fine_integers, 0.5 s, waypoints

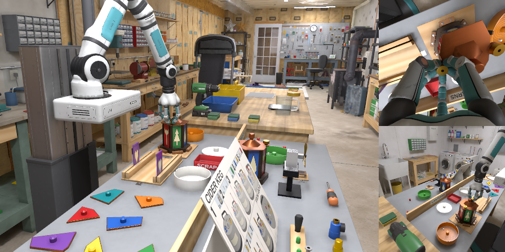R 234 389 177, 0 12 -99, 95 30 3, 19, tips 0 -16 146, 17 -5 147, 12 14 147, -10 16 145, -17 -5 145. Base. Camera 783 -1024 554, -29 92 -26, 95 30 1
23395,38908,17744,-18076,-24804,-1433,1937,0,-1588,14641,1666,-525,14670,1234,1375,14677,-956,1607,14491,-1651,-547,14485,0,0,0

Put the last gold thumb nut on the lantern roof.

23679,38888,17868,-27623,-12516,-734,431,100,-643,14122,-47,194,13557,-460,204,13494,-337,195,13753,-655,-100,13985,13,-1,-2
